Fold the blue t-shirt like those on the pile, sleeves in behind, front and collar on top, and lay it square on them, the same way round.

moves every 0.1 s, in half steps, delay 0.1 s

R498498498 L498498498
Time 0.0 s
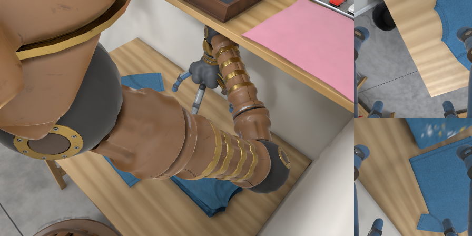C551 R540690426500600500408500538195t500390679i609500679m500609679r391500679e554628322 L401685496500600500592500462195t500610679i610500679m500390679r390500679e434620397

Li503500499r497500499
Li513500495r487500495
L496500500i523500489r477500489
Li529500483r471500483
R496498500 Li522500484r478500484
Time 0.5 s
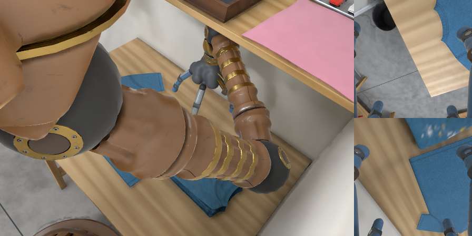C551 R540690426500600500408500538195t500390679i609500679m500609679r391500679e554628322 L401685496500600500592500462195t500610679i628500671m500390679r372500671e434620397

Li512500491r488500491
Li505500496r495500496
Li505500496r495500496
hold
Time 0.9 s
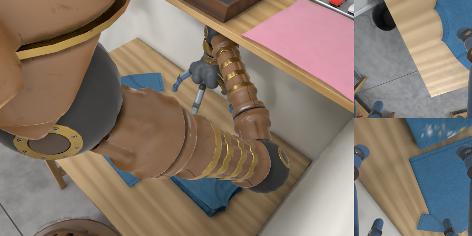C551 R540690426500600500408500538195t500390679i609500679m500609679r391500679e554628322 L401685496500600500592500462195t500610679i644500660m500390679r356500660e434620397

Ri503500499r497500499
Ri513500494r487500494
Ri523500489r477500489
Ri526500486r474500486
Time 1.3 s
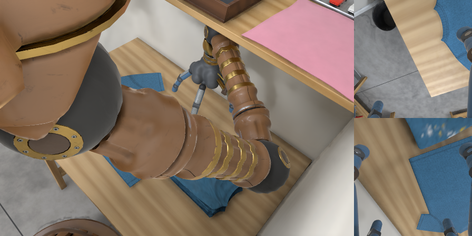C551 R540690426500600500408500538195t500390679i617500676m500609679r383500676e554628322 L401685496500600500592500462195t500610679i646500658m500390679r354500658e434620397

Ri521500486r479500486
Ri513500489r487500489
Ri505500496r495500496
Ri507500494r493500494
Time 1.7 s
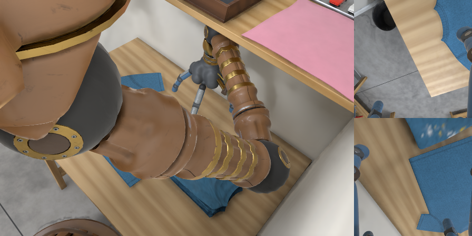C551 R540690426500600500408500538195t500390679i639500663m500609679r361500663e554628322 L401685496500600500592500462195t500610679i646500658m500390679r354500658e434620397

hold
R498502498 L498504498
R498516498e500516506 L498518498e498516504
R496534498e500534506 L496534498e498534506
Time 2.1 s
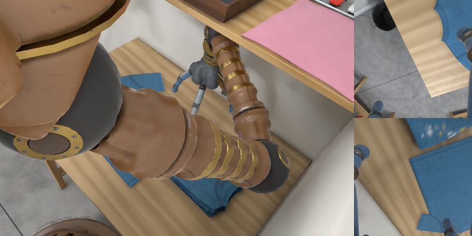C551 R540691426500600500408500538195t500390679i646500658m500609679r354500658e554628322 L401686496500600500592500462195t500610679i646500658m500390679r354500658e434620397

R496544500e500542506 L496544498e498542506
R498542500e500540506 L498542500e498540506
R498534498e500538506 L498536500e500538506
R498520498e502528506 L498522498e500526506
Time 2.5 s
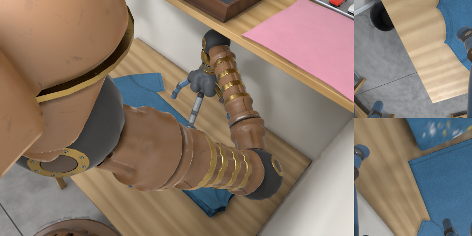C551 R540701426500600500408500538195t500390679i646500658m500609679r354500658e553637322 L401696496500600500592500462195t500610679i646500658m500390679r354500658e434629397

hold
hold
hold
hold
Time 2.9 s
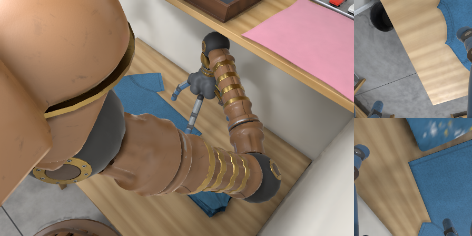C551 R540702426500600500408500538195t500390679i646500658m500609679r354500658e554640322 L401697496500600500592500462195t500610679i646500658m500390679r354500658e435633397

L496500500
B500502497
B502508486
B505518471
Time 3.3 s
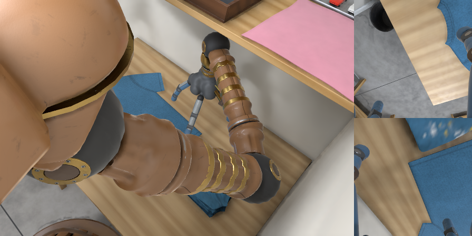C551 R540703425500600500408500539195t500390679i646500658m500609679r354500658e553640322 L402697497500600500592500461195t500610679i646500658m500390679r354500658e434633397

B508527457
B511534446
B513539437
B513542433
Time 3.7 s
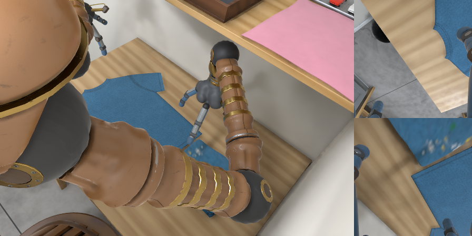C551 R547702414500600500415500552195t500390679i646500658m500609679r354500658e546640312 L420697505500600500585500448195t500610679i646500658m500390679r354500658e437633402

B513541433
B512538437
B511533445
B508526456
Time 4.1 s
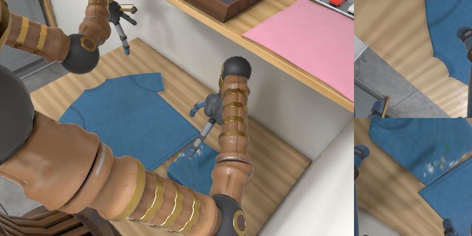C551 R552702397500600500427500568195t500390679i646500658m500609679r354500658e531640296 L447697511500600500573500432195t500610679i646500658m500390679r354500658e443633407

B505517470
B502508486
hold
hold
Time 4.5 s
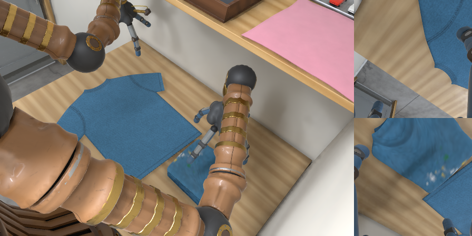C551 R554702391500600500432500573195t500390679i646500658m500609679r354500658e523640290 L457697513499600500568500427195t500610679i646500658m500390679r354500658e446633408

hold
hold
hold
hold
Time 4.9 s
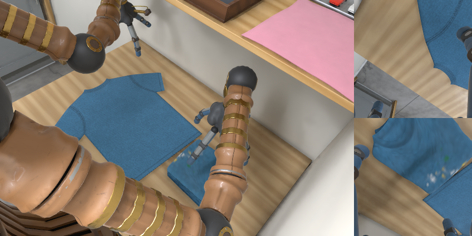C551 R554703390500600500432500573195t500390679i646500658m500609679r354500658e524640290 L457697512500600500568500427195t500610679i646500658m500390679r354500658e446633408

hold
hold
hold
R494500504500494500500t500505500m500496500 L500500498500506500500t500495500m500505500
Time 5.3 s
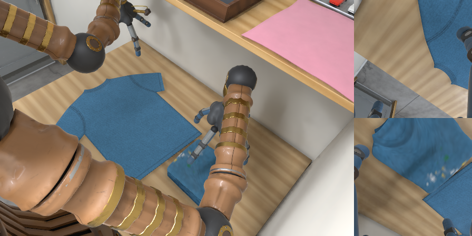C551 R554702390500600500432500573195t500390679i646500658m500609679r354500658e524640290 L457697512500600500568500427195t500610679i646500658m500390679r354500658e446633408

R491500509500488500500t500510500m500490500 L504504496500512500500t500490500m500510500
R491502511500484498500t500512500m500489500 L508506495500514498500t500488500m500512500
R491502511500482498500t500509500m500489500 L508504495500516498500t500491500m500511500
R489502511500482500500t500507500m500489500 L509504493500516500500t500494500m500511500
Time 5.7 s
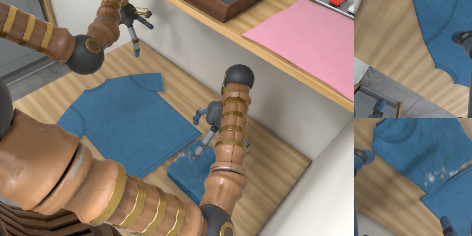C551 R553703392500600500425500566177t500402679i646500658m500598679r354500658e524639291 L459698511500600500561500421176t500598679i646500658m500402679r354500658e446634408

R489502511500482500500t500505500m500489500 L511504493500518500500t500495500m500511500
R489504513500480500500t500505500m500489500 L511506493500520500500t500495500m500511500
R489504513500478500500t500506500m500489500 L511508493500520500500t500493500m500511500
R489504513500478500500t500507500m500489500 L513508491500520500500t500492500m500511500
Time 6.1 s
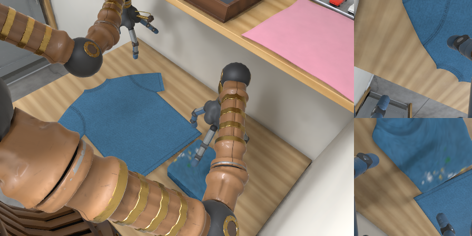C551 R551704395500600500416500554155t500410679i646500658m500585679r354500658e526638293 L462700510500600500549500413155t500591679i646500658m500416679r354500658e445635407

R487504515500476500500t500508500m500489500 L513506491500520498500t500492500m500511500
R487504517502476500500t500508500m500489500 L513508493500522498500t500492500m500512500
R487506515502476500500t500508500m500489500 L513510493500522500500t500492500m500512500
R487506515500476500500t500508500m500488500 L513510491500522500500t500492500m500512500
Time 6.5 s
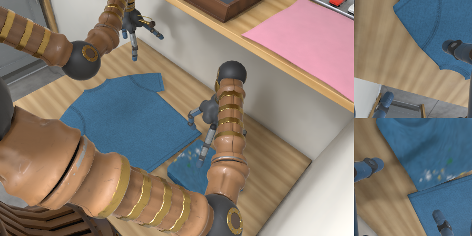C551 R549706398500600500407500537132t500420679i646500658m500571679r354500658e527636296 L466702508500600500533500406131t500580679i646500658m500430679r354500658e443637406

R487506515500474500500t500508500m500488500 L515510491500524498500t500492500m500512500
R489508515500474500500t500508500m500488500 L517510491500524498500t500492500m500512500
R489508515500474498500t500510500m500487500 L515510491500522500500t500489500m500512500e502498504
R487508515500474498500t500512500m500487500 L515510493500522500500t500488500m500513500
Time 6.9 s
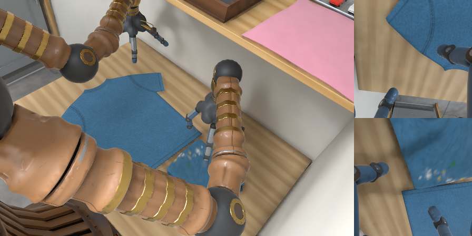C551 R547708402500600500402500518107t500430679i646500658m500557679r354500658e529635299 L469704506500600500516500401106t500569679i646500658m500444679r354500658e442639405

R487508515500474500500t500512500m500487500 L517512491500524500500t500488500m500513500
R487508515500474500500t500513500m500487500 L515512491500524500500t500487500m500513500
R487508515502476500500t500513500m500487500 L515512493500524498500t500487500m500513500
R487508515502476500500t500513499m500487499 L515512493498524498500t500487500m500512500
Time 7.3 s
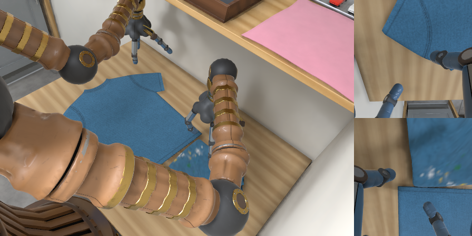C551 R545710405500600500400500497075t500446679i646500658m500541680r354500658e530633302 L474707504500600501497501400073t500553679i646500658m500460679r354500658e441640405

R487508513500474500500t500513499m500493499e509486521 L515512493498522500500t500487499m500506499
R489510513500474500500t500513500m500495500 L517512493500522500500t500487499m500505499
R489510513500476500500t500511500 L517514493500522498500t500488500
R487510513500476500500t500501500m500496499 L515514493500522498500t500496498i498500501m500510496r502500501
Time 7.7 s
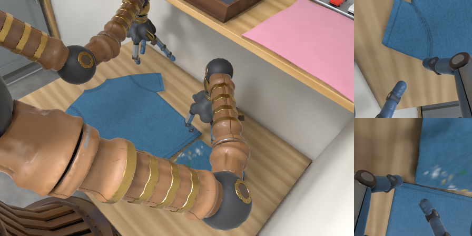C551 R543713409500600500403500477048t500463679i646500658m500531679r354500658e532631305 L478710503500600500479500402047t500536679i646500658m500469679r354500658e440641405

R489510513502476500500t500508496i497500502m500484493r503500502 L513514493500520500500t500499500i500500499m500501500r500500499
R489510511502476500500t500504500i500500499m500500499r500500499 L512514495500520500500t500499500i501500499m500501500r499500499
R489510511500478498500t500506498i499500500m500494497r501500500 L514514495500520498500t500489496i498500503m500510495r502500503
R489510511500478498500t500509496i499500500m500489494r501500500 L514514495500520498500t500500501i501500500m500498501r499500500
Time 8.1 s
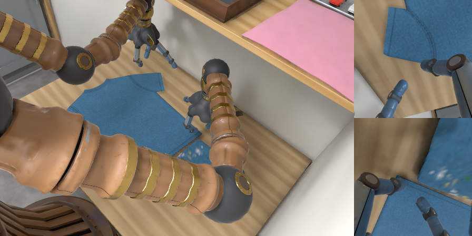C551 R541716411500600500409500459034t500470677i641500662m500524676r359500662e532630308 L481714501499600500463500407039t500532678i646500657m500473678r354500657e438642406

R489512511500478500500t500498501i505500495m500505502r495500495 L514514495500520498500t500501500m500500501
R489512509500480500500t500500501i505500495m500501501r495500495 L512514495500518498500t500496499i496500503m500506498r504500503
R489512509500480500500t500495504i505500496m500512506r495500496 L512514495500518500500t500500501i500500499m500496502r500500499
R491510509500480500500m500507503 L512514495500516500500i501500499m500494502r499500499
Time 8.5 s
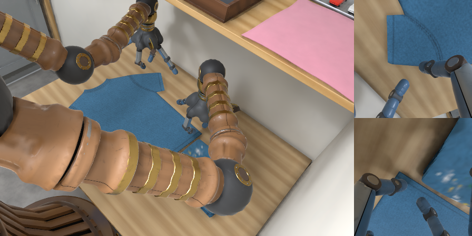C551 R539719414500600500417500445031t500472677i638500664m500523676r361500664e533629311 L485717500500600500450500413028t500527677i643500660m500478676r357500660e437643407

R491510509500482500500 L510514497500516498500
R491510507502482500500i505500496r495500496 L510514497500516498500
R491510507502484500500i505500496r495500496 L510514497500514500500e505492510
R491510507500484498500 L510514495500514500500
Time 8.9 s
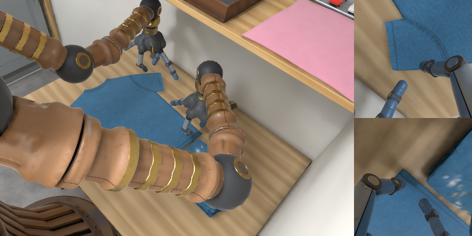C551 R538722416500600500426500433040t500470679i643500660m500529679r357500660e533628314 L488721499500600500439500420039t500530679i646500658m500471679r354500658e437643408

R494510506500484498500 L510512497500514500500
R494510506500486500500i502500498r498500498 L508510499502512498500
R494508506500488500500 L506510498502510498500
R494508506500488500500 L506512496500510500500
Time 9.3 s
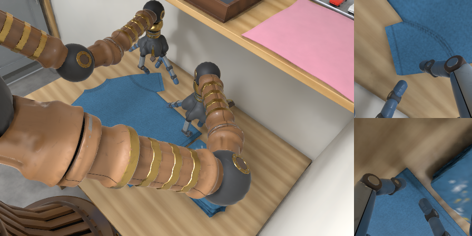C551 R537725417500600500434500425040t500470679i644500659m500530679r356500659e532628316 L491724499500600500432500427040t500530679i646500658m500471679r354500658e437643409

R494508506500490500500 L506510498500510500500
R494508504500490500500 L506508498500508498500
R494506502500492500500 L504506498500508498500
R496502502500496500500 L500502498
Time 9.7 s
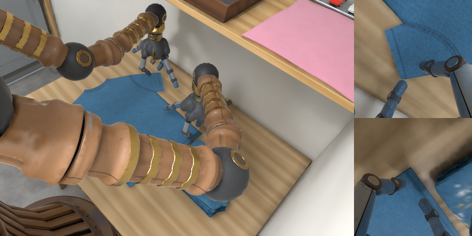C551 R536727418500600500440499420040t500470679i644500659m500530679r356500659e532628318 L493727498500600500427500432040t500530679i646500658m500471679r354500658e437643410

hold
hold
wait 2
R496496500
L496498500
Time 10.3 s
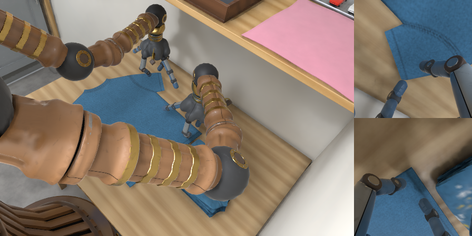C551 R536727419500600500441499419040t500470679i644500659m500530679r356500659e532628318 L493727498500600500426500433040t500530679i646500658m500471679r354500658e437643410

R496496500 L494498500
hold
hold
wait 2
L498496500e489506521
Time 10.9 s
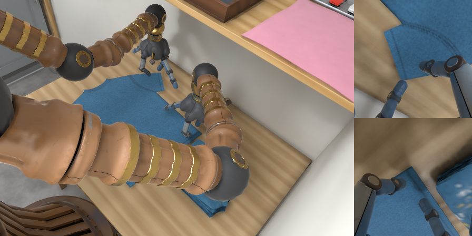C551 R535727419500600500441499419040t500470679i644500659m500530679r356500659e532628318 L493727498500600500426500433040t500530679i646500658m500471679r354500658e437643410

Le476514526
Le476516528
Le478514529
Le478512529
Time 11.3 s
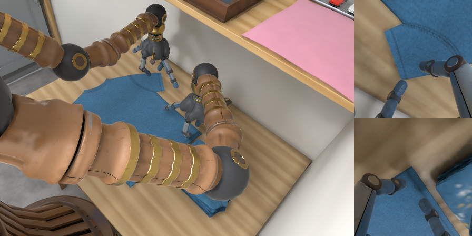C551 R535727419500600500441499419040t500470679i644500659m500530679r356500659e532628318 L493727498500600500426500433040t500530679i646500658m500471679r354500658e432647413

L498498500e472514534
Le476510530
Le480508529
Le480508529
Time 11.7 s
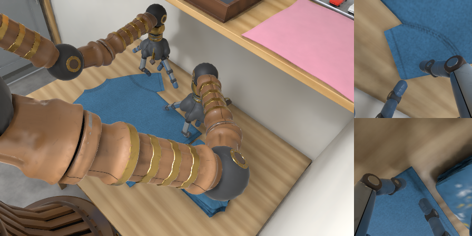C551 R535727419500600500441499419040t500470679i644500659m500530679r356500659e532628318 L493727498500600501426500433040t500530679i646500658m500471679r354500658e426650417

Le482504529
Le484502529
Le484502529
Le484502529
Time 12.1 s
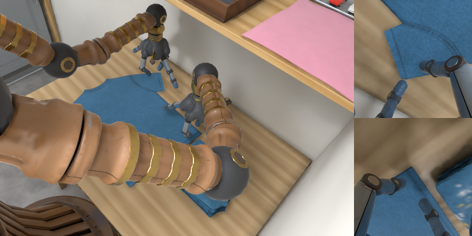C551 R535727419500600500441499419040t500470679i644500659m500530679r356500659e532628318 L493727499500600501426500433040t500530679i646500658m500471679r354500658e421653422

Le486500529
Le486498529
Le486498529
hold
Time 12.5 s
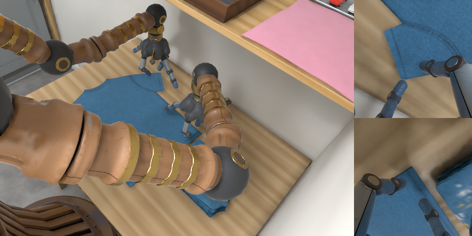C551 R535727419500600500441499419040t500470679i644500659m500530679r356500659e532628318 L493727499500600501426500433040t500530679i646500658m500471679r354500658e416654427

hold
L498498498
hold
hold
